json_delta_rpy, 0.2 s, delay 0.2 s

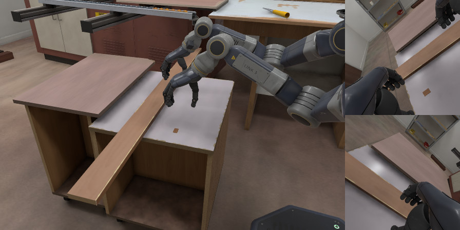R 663 -280 749, -2 0 -100, 100 7 -2, 60, tips 15 9 124, 21 84 125, 4 85 125, -12 85 122, -28 87 109. L 553 -60 762, 0 0 -100, -100 -7 0, 60, tips 15 -9 125, 21 -84 126, 4 -84 125, -13 -85 122, -27 -87 110. Camera 293 717 1200, 31 -80 -51, -93 -36 0

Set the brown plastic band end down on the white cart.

{"right": {"grip": 0.62}, "left": {"position": {"x": -0.9, "y": 0.6, "z": 0.4}, "grip": 0.63}}
